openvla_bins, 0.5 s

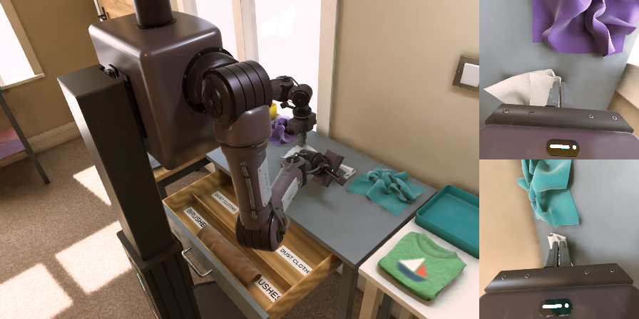R 345 47 1182, 66 19 73, -43 89 16, 2. L 246 -64 1371, 10 80 59, 78 -43 44, 3. Base. Camera 1613, -10 -80 -59

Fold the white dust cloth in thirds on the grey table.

123 87 100 126 127 130 8 113 113 104 139 136 116 9 128 128 128
